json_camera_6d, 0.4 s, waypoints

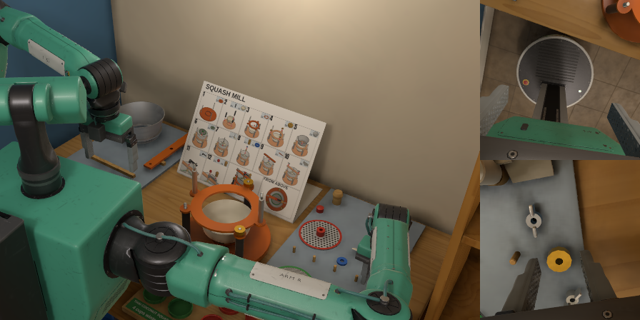R 333 305 1419, -3 81 58, 84 34 -43, 44. L -297 -2 1324, -2 81 59, 91 26 -33, 110. Base. Camera 1108, 3 -81 -58
{"right": {"position": [0.333, 0.305, 1.419], "rotation": [0.544, -0.475, 0.691, 0.838, 0.341, -0.426], "gripper": 0.044}, "left": {"position": [-0.297, -0.002, 1.324], "rotation": [0.419, -0.527, 0.739, 0.908, 0.263, -0.327], "gripper": 0.110}, "base": [0.000, 0.000, 0.000]}

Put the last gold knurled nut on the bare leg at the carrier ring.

{"right": {"position": [0.332, 0.316, 1.427], "rotation": [0.545, -0.479, 0.689, 0.838, 0.340, -0.427], "gripper": 0.044}, "left": {"position": [-0.297, -0.002, 1.324], "rotation": [0.419, -0.521, 0.744, 0.907, 0.265, -0.326], "gripper": 0.110}, "base": [0.000, 0.000, 0.001]}
